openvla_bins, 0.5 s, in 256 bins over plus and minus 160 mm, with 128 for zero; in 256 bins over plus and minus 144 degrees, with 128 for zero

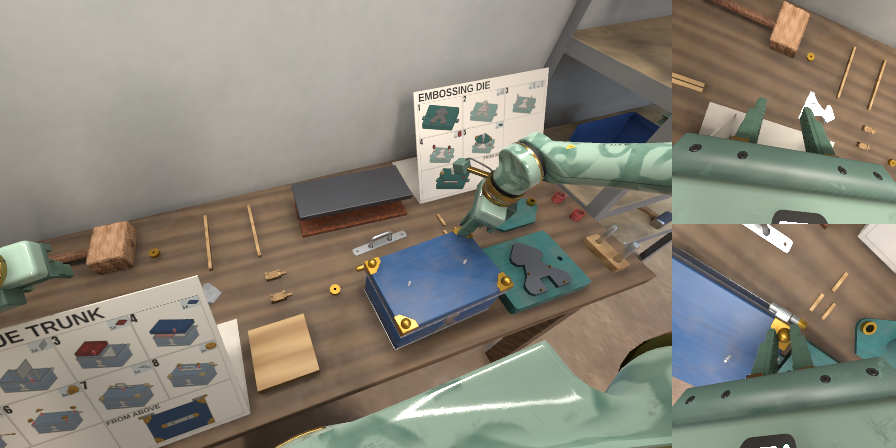R 284 8 695, -16 53 83, 40 -73 55, 16. L -446 83 484, -21 20 96, 90 -34 27, 44. Base. Camera 1502, 0 -62 -78

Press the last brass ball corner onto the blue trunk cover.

128 124 125 128 128 128 0 128 128 128 128 128 128 103 128 128 128
